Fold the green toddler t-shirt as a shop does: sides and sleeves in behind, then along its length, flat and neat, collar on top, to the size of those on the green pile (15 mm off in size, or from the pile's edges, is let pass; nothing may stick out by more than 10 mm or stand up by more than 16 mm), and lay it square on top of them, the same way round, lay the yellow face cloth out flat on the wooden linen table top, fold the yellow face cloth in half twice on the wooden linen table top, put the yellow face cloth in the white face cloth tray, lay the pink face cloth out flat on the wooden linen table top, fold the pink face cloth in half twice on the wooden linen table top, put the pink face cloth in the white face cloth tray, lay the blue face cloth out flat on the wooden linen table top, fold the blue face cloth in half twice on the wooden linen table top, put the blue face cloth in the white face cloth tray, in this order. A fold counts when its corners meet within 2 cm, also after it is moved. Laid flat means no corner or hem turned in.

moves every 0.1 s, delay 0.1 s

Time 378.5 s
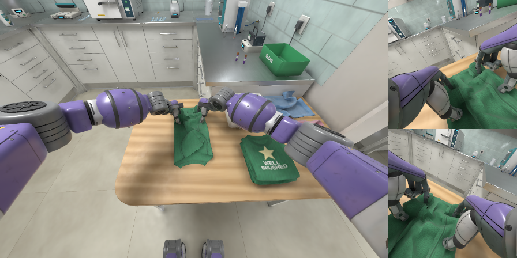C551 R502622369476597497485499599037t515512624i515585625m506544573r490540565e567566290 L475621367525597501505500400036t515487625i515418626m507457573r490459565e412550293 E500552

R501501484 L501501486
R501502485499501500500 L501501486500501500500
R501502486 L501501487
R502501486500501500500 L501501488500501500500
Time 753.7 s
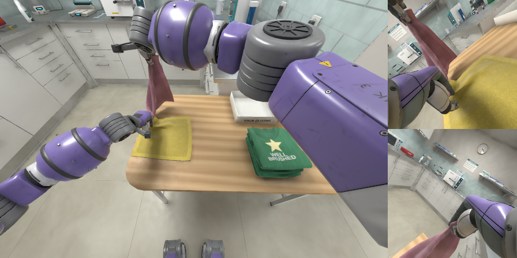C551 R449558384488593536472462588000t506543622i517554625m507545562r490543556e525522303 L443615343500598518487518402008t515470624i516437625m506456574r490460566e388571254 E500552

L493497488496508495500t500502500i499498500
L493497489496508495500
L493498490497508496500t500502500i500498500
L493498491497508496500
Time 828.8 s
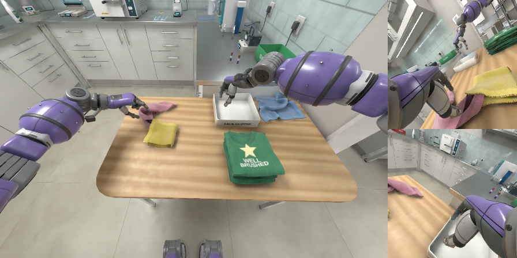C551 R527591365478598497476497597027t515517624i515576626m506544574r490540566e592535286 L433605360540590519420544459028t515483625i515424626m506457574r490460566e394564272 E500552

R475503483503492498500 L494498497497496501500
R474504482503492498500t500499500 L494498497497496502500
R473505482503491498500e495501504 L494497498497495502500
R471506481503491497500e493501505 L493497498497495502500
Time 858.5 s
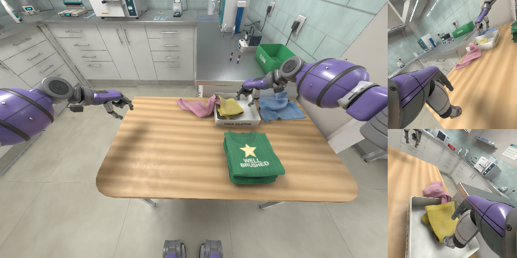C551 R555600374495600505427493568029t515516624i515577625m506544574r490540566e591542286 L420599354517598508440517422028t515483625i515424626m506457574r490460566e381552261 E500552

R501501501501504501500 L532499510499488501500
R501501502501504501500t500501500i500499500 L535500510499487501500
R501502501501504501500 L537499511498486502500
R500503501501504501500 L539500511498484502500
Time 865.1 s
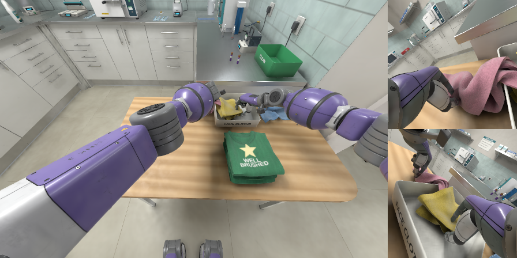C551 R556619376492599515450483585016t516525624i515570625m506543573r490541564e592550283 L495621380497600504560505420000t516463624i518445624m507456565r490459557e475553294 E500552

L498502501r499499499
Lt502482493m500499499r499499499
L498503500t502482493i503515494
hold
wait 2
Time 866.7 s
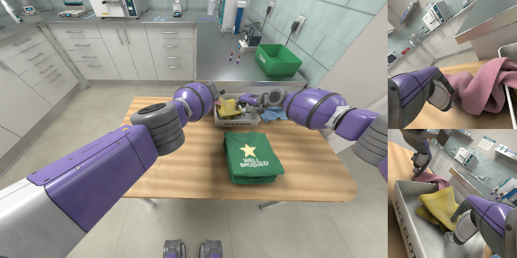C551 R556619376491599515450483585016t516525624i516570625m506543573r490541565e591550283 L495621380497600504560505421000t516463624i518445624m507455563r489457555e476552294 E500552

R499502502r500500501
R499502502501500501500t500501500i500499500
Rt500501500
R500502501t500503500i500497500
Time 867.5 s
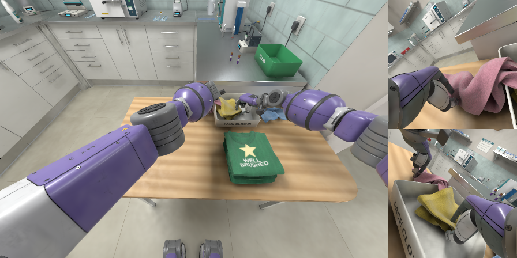C551 R556619377490598517451480585006t516532623i515564624m506543572r490540564e591551283 L495621380497600504560505421000t516463624i518445624m507455563r489457555e476552294 E500552

R500502501m500500497r500500497
R500503501t500512497i502487496m500500497
R499502501500500500500t500513496i502486496m500500497r500501497
R499502502501500500500m500500497
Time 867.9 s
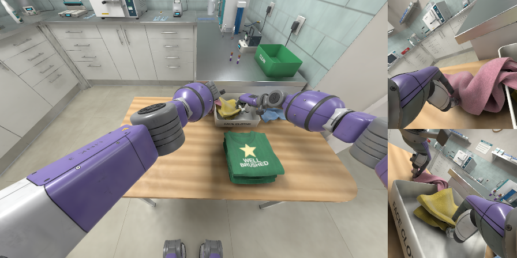C551 R555620377490598518451479585002t516535622i516560624m507543568r490540561e591552282 L495621380497600505560505421000t516463624i518445624m507455563r489457555e476552294 E500552

Rt500514495i502485495m500500497r500501497
Rt500515495i502485494
R499503501500500501500m500501498r500501498
R499502501501500501500t501515495i503485494
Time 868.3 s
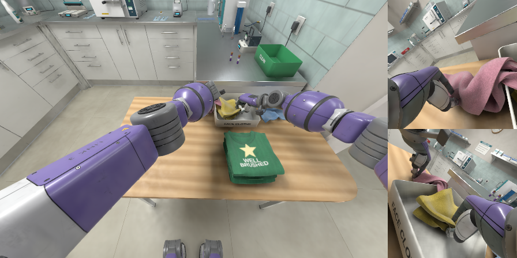C551 R555619378489598519451478584001t516535623i516559624m507543565r490541558e591552282 L495621380497600505560505421000t516463624i518445624m507455563r489457555e476552294 E500552

R499502502r500501499
Rt501515495m500501499r500501499
hold
hold
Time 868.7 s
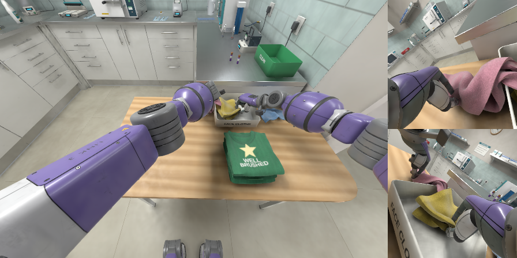C551 R555619378489597520451477584002t517535623i517559624m507545563r490543556e591553282 L495621380497600505560505421000t516463624i518445624m507455563r489457555e476552294 E500552

R499502501501500501500
hold
R500502501500500500500
hold
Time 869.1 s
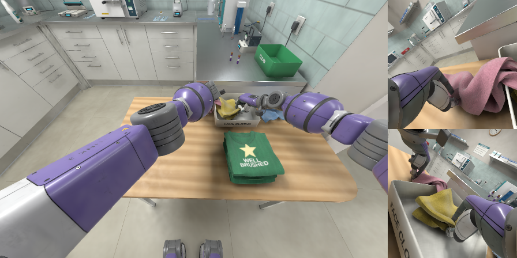C551 R555619378488597521452475584002t517535623i517559624m507545563r490543556e591553282 L495621380497600505560505421000t516463624i518445624m507455563r489457555e476552294 E500552

hold
R499499501 L500499501e493502503
R499495501 L500495501500501500500e485503506
R499491501t500515495 L499492502e482501507
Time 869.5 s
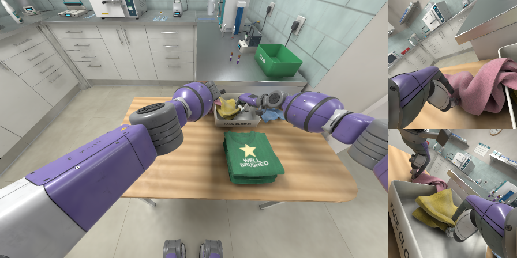C551 R555618378488597521451476584002t517535623i517559624m507545563r490543556e591552282 L495620380497600504560505420000t516463624i518445624m507455563r489457555e473553295 E500552

R499488500 L499489502500502500500
R500487499i502484495 L499487502499502500500
R500485500i502484494 L499485502499503500500
R499485501t500516494 L499484502500503500500
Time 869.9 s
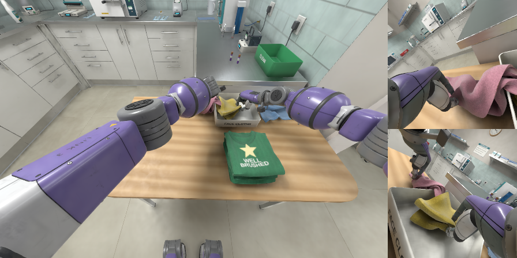C551 R555613378488597521451476584002t517535623i517559624m507545563r490543556e593549281 L495615380497600504558505419000t516463624i518445624m507455563r489457555e468552297 E500552

R498484501i502483494 L498484503500502500500e487491506
R498483500 L498483503500502500500e488489506
R498482499 L498482503500503500500
R497481499500499501500t501518494 L497481503499504500500
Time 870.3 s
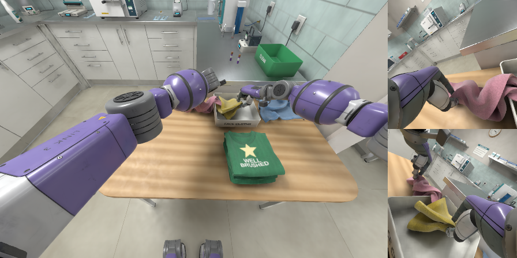C551 R554607378488597521451476584001t516535623i516558625m507545562r490543556e594546281 L494609381497600504555505417000t516463624i518445624m507455563r489457555e463549299 E500552

R497479500i503483493 L497479504500504500500
R497479499 L496478504500505500500
R495478498501500500500 L496477504500505500500
R494477497i503482493e506486498 L495475505500506500500
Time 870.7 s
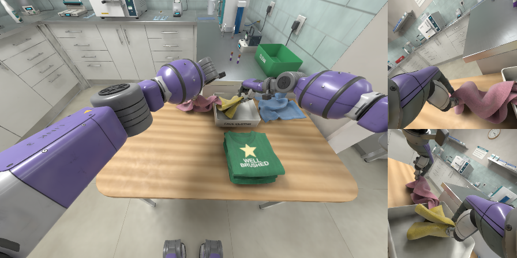C551 R552598378487597521451475584001t516535624i516558625m507545562r490543556e597541280 L492599383497600505549506413000t517463624i518445624m507455563r489457555e456545302 E500552

R494476496501499501500e506485497 L494475506499506500500
R493476494t501518493 L493474506499506500500
R491476494501499501500 L493474506500506500500
R491477493 L492476505500507500500
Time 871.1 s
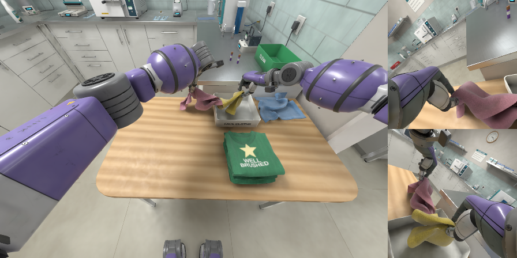C551 R549588376486596523450474583001t516535624i516558625m507545562r490543556e599536279 L490588386497600504542505409000t517463624i518445624m507455563r489457555e451540303 E500552

R490477492 L491476504500507499500
R489478491501499501500 L492478503500506499500
R488480490 L491479502499505500500
R486481487 L491481502499505500500
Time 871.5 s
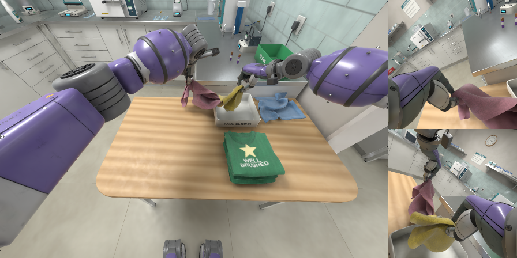C551 R546580373486596524450472582001t516535624i516558625m507545562r490543556e601533278 L487580387498600505534505406000t517463624i518445624m507455563r489457555e447537304 E500552

R483480484501499501500 L490481502499506500500
R482481482 L490482502498506499500
R481482480 L490483502498505499500
R480484479 L491484502498505499500
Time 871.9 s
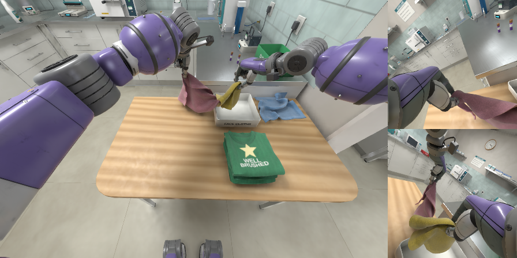C551 R538571365485596525450471581001t516535624i516558625m507545562r490543556e603529275 L482572388499600502526502403000t517463624i518445624m507455563r489457555e442533304 E500552

R479487478501499501500 L491486502499505500500
R479489478 L492488502499505500500
R480491478e502495498 L493491501499505500500
R481493480e501495499 L494492501
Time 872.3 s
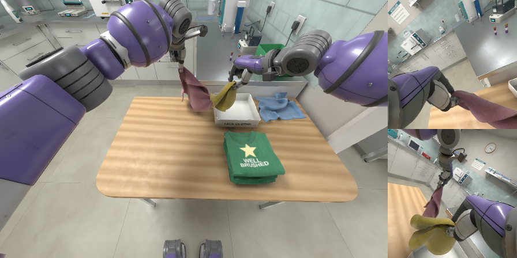C551 R530567357484595526449470581001t517536624i516558625m507545562r490543556e605529274 L479567388499600501520501402000t518463624i518445624m507455563r489457555e439531304 E500552

R482496481 L495494500499502500500
R483496481 L496494499
R483498480 L496496498500501500500
R484497481 L496496498
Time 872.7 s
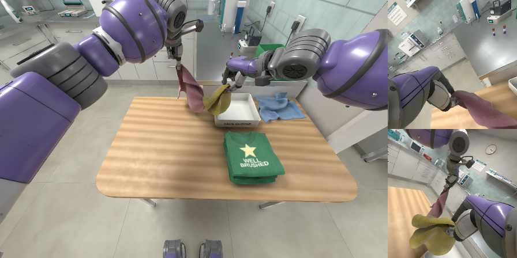C551 R523565349484595526449470581001t517536624i516558625m507545562r490543556e605528273 L477565388499600500517500402000t518463624i518445624m507455563r489457555e438530304 E500552

R483497482 L496496498500501500500
R484498483 L497497497
R485499483 L497497497
R486499484 L497498497500501500500
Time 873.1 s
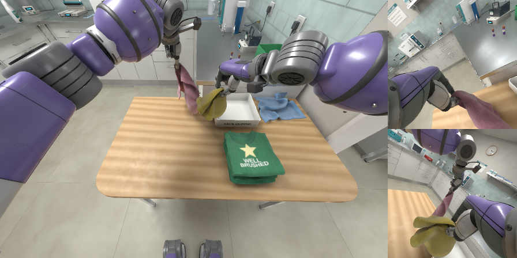C551 R516564341484595526449470581001t517536624i516558625m507545562r490543556e604528275 L476563387499600500516500401000t518463624i518445624m507455563r489457555e435530304 E500552

R487499484 L498498497
R487499485 L498499497
R489499487 L498499497
R490499488e495497505 L499499497
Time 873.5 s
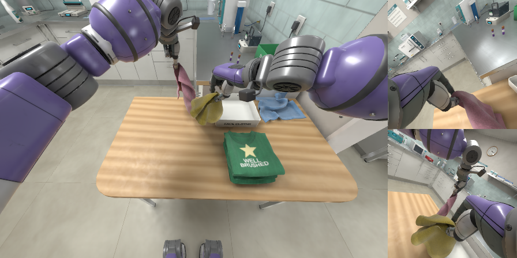C551 R511563335484595526449469581001t517536624i516558625m507545562r490543556e602529277 L475562386499600500515500401000t518463624i518445624m507455563r489457555e433530303 E500552

R491500489 L499499498500501499500
hold
R498500498
hold
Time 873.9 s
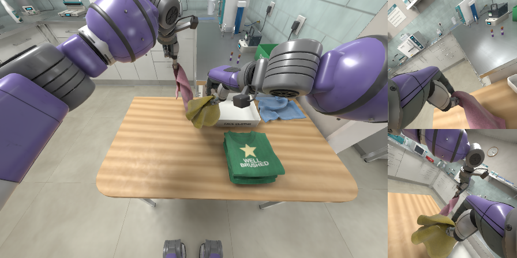C551 R508563332484595526449470581001t517536624i516558625m507545562r490543556e601528278 L475562385500600500515500401000t518463624i518445624m507455563r489457555e432530303 E500552

hold
hold
R500500500501500500500 L500500499
hold
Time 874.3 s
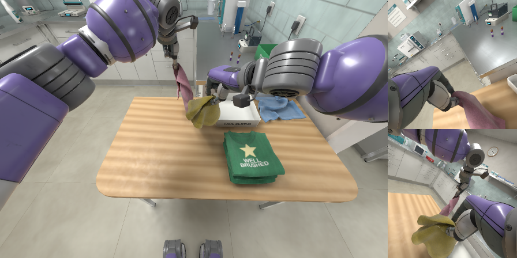C551 R508563332484595526449470581001t517536624i516558625m507545562r490543556e601528278 L475562385500600500515500401000t518463624i518445624m507455563r489457555e432530303 E500552

hold
hold
hold
hold
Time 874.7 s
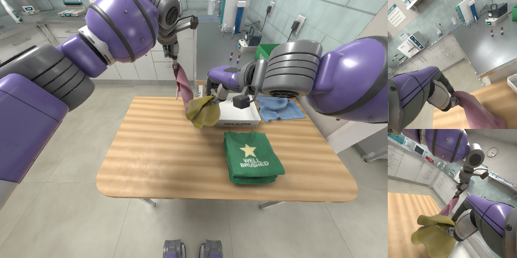C551 R508563332484595526449469580001t517536624i516558625m507545562r490543556e601528278 L475562385500600500515500401000t518463624i518445624m507455563r489457555e431530303 E500552

hold
hold
hold
hold
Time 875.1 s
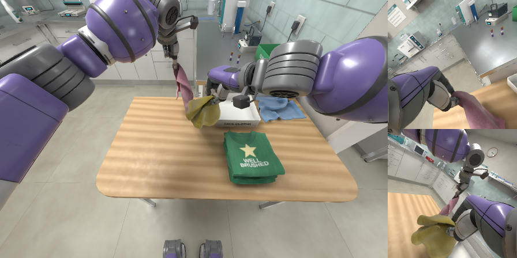C551 R508563332484595526449469580001t517536624i516558625m507545562r490543556e601528278 L475562385500600500515500401000t518463624i518445624m507455563r489457555e431530303 E500552

hold
hold
B500504500
B500509500
B501515500
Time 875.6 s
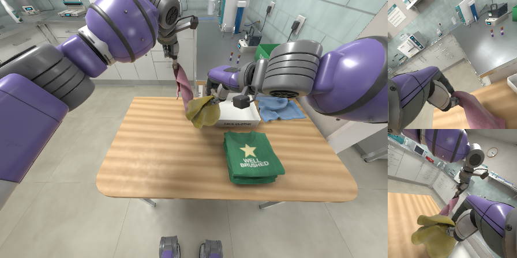C551 R508563332483595526449469580001t517536624i516558625m507545562r490543556e601528278 L474562385500600500515500401000t518463624i518445624m507455563r489457555e431530303 E500552

B501521500
B501526500
B501530500
B501534500
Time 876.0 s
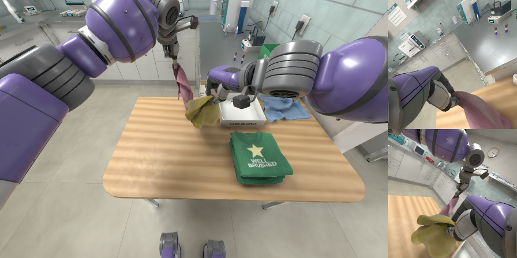C551 R508563332483595526449469580001t517536624i516558625m507545562r490543556e599528278 L474562385500600500515500401000t518463624i518445624m507455563r489457555e429530303 E500552

B502536500
B502538500
B502538501
B501538501
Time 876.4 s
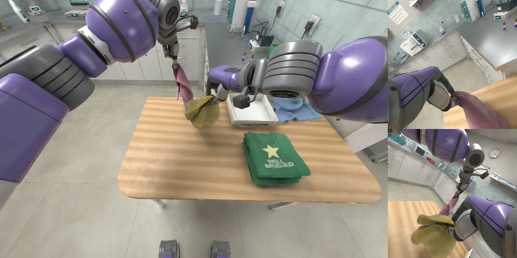C551 R508563332484595526449469580001t517536624i516558625m507545562r490543556e601528278 L475562385500600500515500401000t518463624i518445624m507455563r489457555e431530303 E500552

B501537500
B501535500
B501531500
B501528500
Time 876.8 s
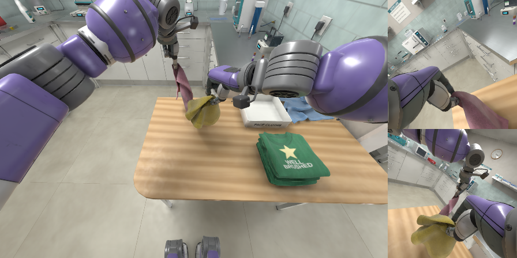C551 R508563332484595526449469580001t517536624i516558625m507545562r490543556e602528278 L475562385500600500514500401000t518463624i518445624m507455563r489457555e432530303 E500552

B501523500
B501519500
B501513500
B501507500
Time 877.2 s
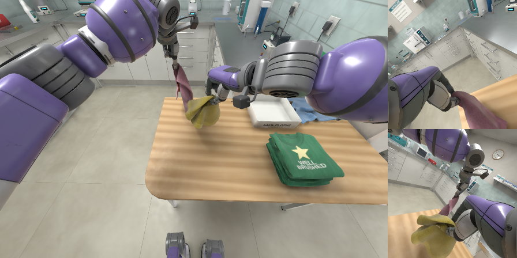C551 R508563332484595526449469580001t517536624i516558625m507545562r490543556e601528278 L475562385500600500514500401000t518463624i518445624m507455563r489457555e431530303 E500552

hold
hold
L501500500
hold
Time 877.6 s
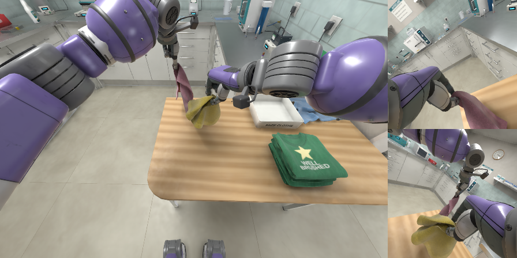C551 R508563332484595526449469580001t517536624i516558625m507545562r490543556e601528278 L475562385500600500514500401000t518463624i518445624m507455563r489457555e431530303 E500552

hold
hold
hold
hold
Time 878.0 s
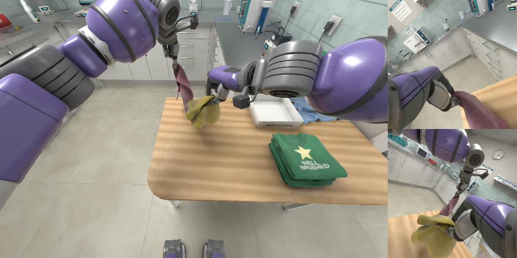C551 R508563332484595526449469580001t517536624i516558625m507545562r490543556e601528278 L475562385500600500514500401000t518463624i518445624m507455563r489457555e431530303 E500552

hold
hold
hold
hold
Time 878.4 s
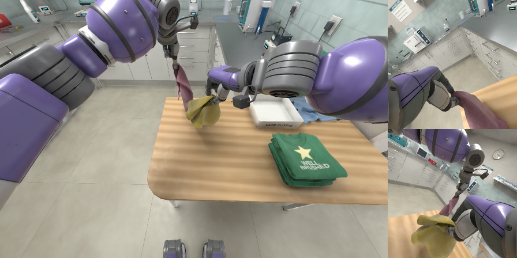C551 R508563332484595526449469580001t517536624i516558625m507545562r490543556e601528278 L475562385500600500515500401000t518463624i518445624m507455563r489457555e431530303 E500552

hold
hold
hold
hold
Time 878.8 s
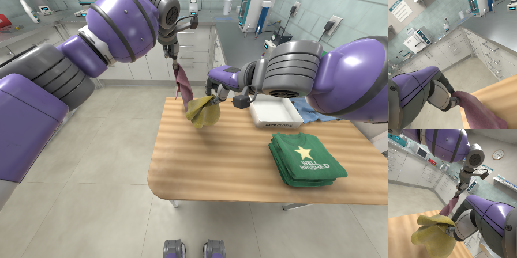C551 R508563332484595526449469580001t517536624i516558625m507545562r490543556e601528278 L475562385500600500515500401000t518463624i518445624m507455563r489457555e431530303 E500552

hold
hold
hold
hold
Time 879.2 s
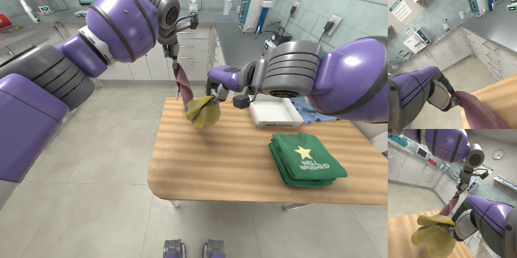C551 R508563332484595526449469580001t517536624i516558625m507545562r490543556e601528278 L475562385500600500515500401000t518463624i518445624m507455563r489457555e431530303 E500552

hold
R500495501 L500502499500502500500
R500490502 L499504497501505500500
R500485504 L498507496502507500500
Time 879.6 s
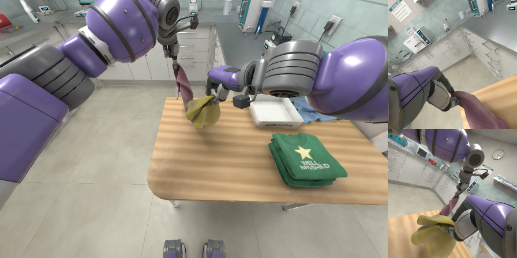C551 R508563333484595526449469580001t517536624i516558625m507545562r490543556e601528278 L475562385500600500514500401000t518463624i518445624m507455563r489457555e431531303 E500552

R500482504 L498508496502509500500
R500479505 L499508495502509500500
R500477505 L499508494502510499500
R499475506 L498510493502511499500t499482493
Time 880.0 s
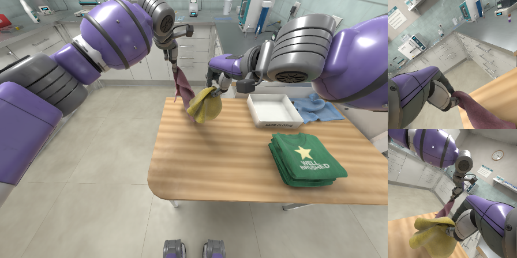C551 R508556334484595526449469580001t517536624i516558625m507545562r490543556e601525278 L474565383500600503502503400000t518463624i518445624m507455563r489457555e426534302 E500552

R499473507 L497510492502512500500
R498471507e494483504 L498510491502512500500
R498469508e494483504 L498509491502513500500
R498467508e494484504 L498509490503514499500
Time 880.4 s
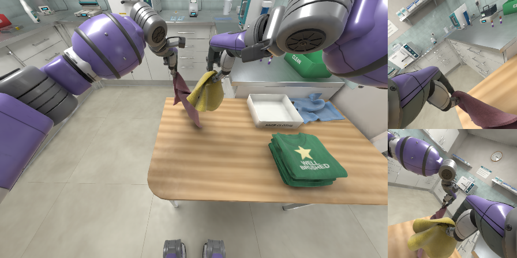C551 R508543337484595526449469580001t517536624i516558625m507545562r490543556e598517280 L473569380501600507484507402000t518462624i518445624m507455563r489457555e417539298 E500552

R498466508e493483504 L498508490503515499500t499482493
R498466508 L498509488503515498500
R497465509 L499507488503516498500
R496465509 L500508487503516498500
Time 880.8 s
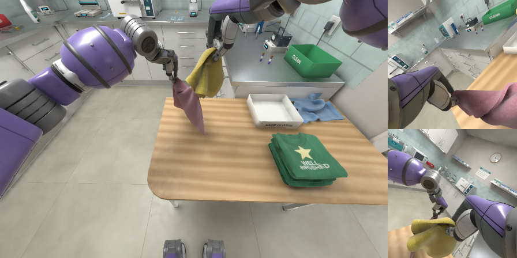C551 R507531340484595526449469580001t517536624i516558625m507545562r490543556e596512281 L473572376504599510466511407000t519462624i518445624m507455563r489457555e412542295 E500552

R496466509 L501507488503516498500
R496466509 L502506487503515498500
R496467508 L502505487503514498500
R496470507e488483503 L502505488502513498500
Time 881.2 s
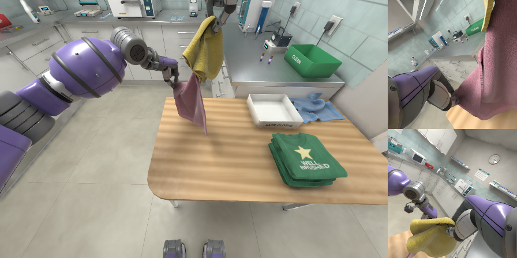C551 R505517344484595526449469580001t517536624i516558625m507545562r490543556e591506284 L473575371509599513447516417000t519462624i518444624m507455563r489457555e406545291 E500552

R497472507 L502505489502512498500
R497476507 L502504490502510498500
R497480506 L502502492501508499500
R498488503 Li502516493
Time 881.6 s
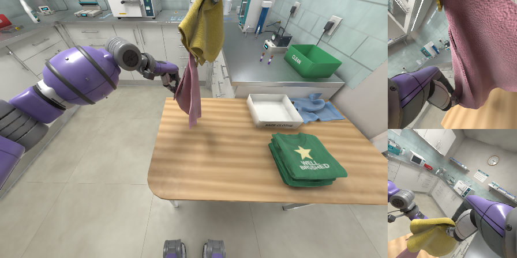C551 R504506347484595526449469580001t517536624i516558625m507545562r490543556e586500286 L474577367514598515434520428000t519462624i518444625m507455563r489457555e402547288 E500552

L500501499500502500500
hold
hold
hold
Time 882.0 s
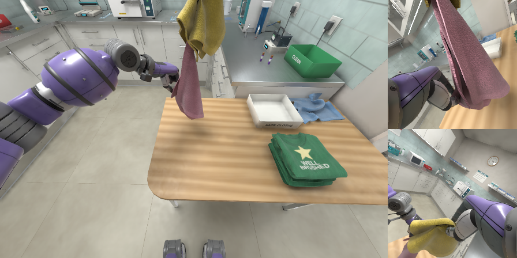C551 R504503348484595526449469580001t517536624i516558625m507545562r490543556e584499286 L474578365515598515431521431000t520462624i519444625m507455563r489457555e402548287 E500552

hold
hold
hold
hold
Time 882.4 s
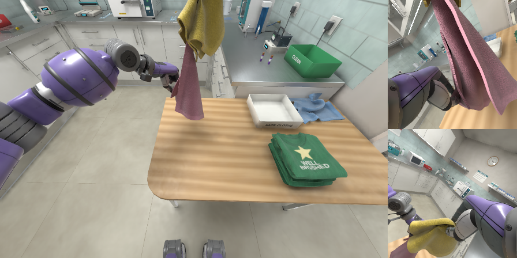C551 R504503348484595526449469580001t517536624i516558625m507545562r490543556e584499286 L474578365515598515431521431000t520462624i519444625m507455563r489457555e402548287 E500552

hold
hold
hold
hold
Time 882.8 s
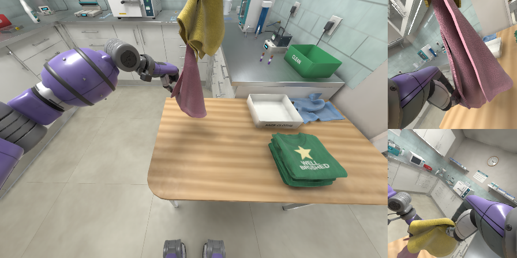C551 R504503348484595526449469580001t517536624i516558625m507545562r490543556e584499286 L474578365515598515431521431000t520462624i519444625m507455563r489457555e402548287 E500552

hold
hold
hold
hold
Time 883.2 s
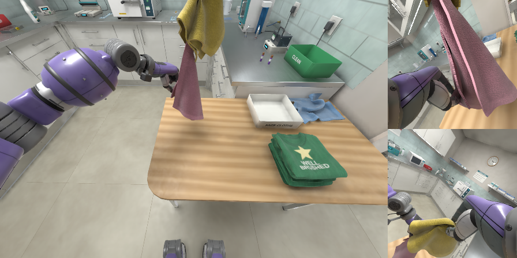C551 R504503348484595526449469580001t517536624i516558625m507545562r490543556e584499286 L474578365515598515431521431000t520462624i519444625m507455563r489457555e402548287 E500552

hold
hold
hold
hold
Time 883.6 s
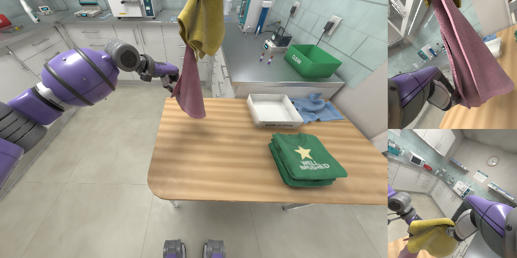C551 R504503348484595526449469580001t517536624i516558625m507545562r490543556e584499286 L474578365515598515431521431000t520462624i519444625m507455563r489457555e402548287 E500552

hold
hold
hold
hold
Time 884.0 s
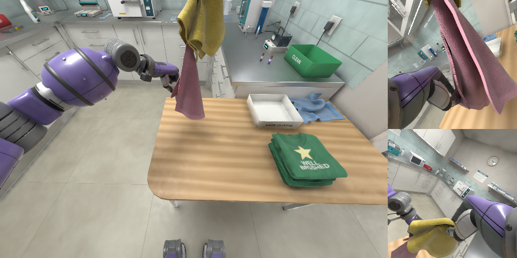C551 R504503348484595526449469580001t517536624i516558625m507545562r490543556e584499286 L474578365515598515431521431000t520462624i519444625m507455563r489457555e402548287 E500552

hold
hold
hold
hold
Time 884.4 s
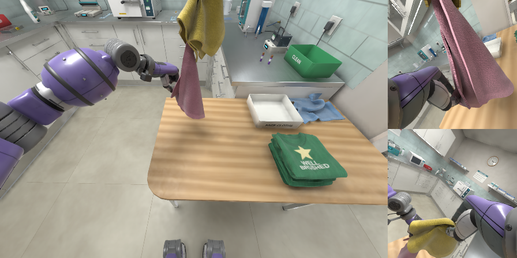C551 R504503348484595526449469580001t517536624i516558625m507545562r490543556e584499286 L474578365515598515431521431000t520462624i519444625m507455563r489457555e402548287 E500552

hold
hold
hold
hold
